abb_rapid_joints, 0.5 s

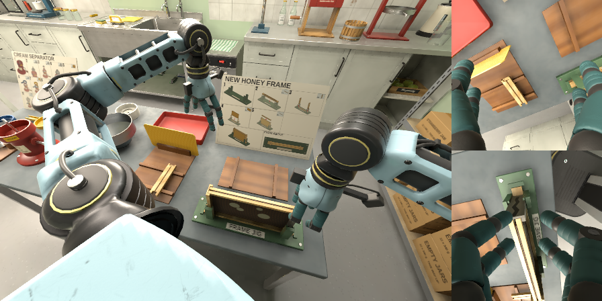R joints 95 9 -86 102 97 -94 -106, 354 53 195, -1 -1 -100, -94 -33 1, 30, tips 19 -23 131, 19 23 131, -19 23 131, -19 -23 131. L joints 93 89 -76 107 -85 106 -71, 390 443 239, 0 0 -100, 0 -100 0, 112, tips 19 66 131, 19 -66 131, -19 -66 131, -19 66 131. Torso joints 636. Base. Head 45 47. Camera 110 58 576, 48 48 -73, 71 -71 0
T_ROB_R: MoveAbsJ [95.4,9.0,-85.7,102.2,96.7,-94.3,-105.8], vmax, fine, tool0;
T_ROB_R: g_MoveTo 29.7;
T_ROB_R: Set_thumb [18.6,-23.0,131.2];
T_ROB_R: Set_index [18.6,22.9,131.2];
T_ROB_R: Set_middle [-18.6,22.9,131.2];
T_ROB_R: Set_ring [-18.6,-23.0,131.2];
T_ROB_L: MoveAbsJ [93.2,88.6,-76.1,106.9,-84.9,106.4,-71.0], vmax, fine, tool0;
T_ROB_L: g_MoveTo 111.7;
T_ROB_L: Set_thumb [18.5,66.1,131.0];
T_ROB_L: Set_index [18.6,-66.1,131.1];
T_ROB_L: Set_middle [-18.6,-66.1,131.1];
T_ROB_L: Set_ring [-18.6,66.1,131.0];
Set_torso [636.4];
Set_base [0.0,0.0,0.0];
Set_head [44.9,46.9];

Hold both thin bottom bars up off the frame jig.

T_ROB_R: MoveAbsJ [95.6,0.6,-86.4,94.8,95.5,-93.0,-115.7], vmax, fine, tool0;
T_ROB_R: g_MoveTo 29.8;
T_ROB_R: Set_thumb [18.6,-22.2,130.8];
T_ROB_R: Set_index [18.6,22.8,131.3];
T_ROB_R: Set_middle [-18.6,22.8,131.3];
T_ROB_R: Set_ring [-18.6,-22.9,131.3];
T_ROB_L: MoveAbsJ [93.2,88.6,-76.2,107.0,-84.9,106.2,-70.9], vmax, fine, tool0;
Set_torso [637.4];
Set_base [-0.1,0.0,0.0];
